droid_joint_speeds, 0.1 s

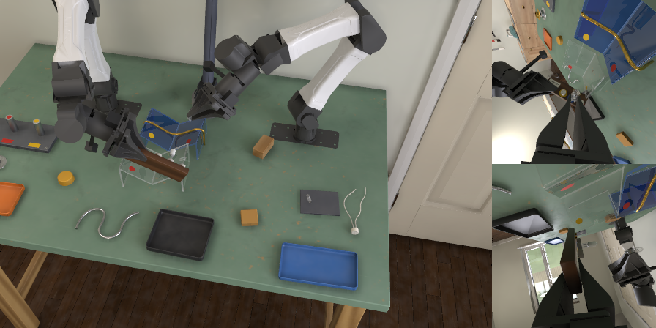R joints 17 4 108 44 31 -56, 351 -74 148, -6 88 -46, -99 -2 10, 15. L joints 61 -33 138 21 103 78, 212 12 167, 57 -59 -57, -11 63 -77, 11. Camera 1070 277 1012, -65 -9 -76, -17 98 3

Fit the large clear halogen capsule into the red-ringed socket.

[-0.23, -0.05, -0.25, 1.15, -0.48, -1.02, 0.93, 0.06, -0.01, 0.01, -0.04, 0.08, 0.15, 0.99]
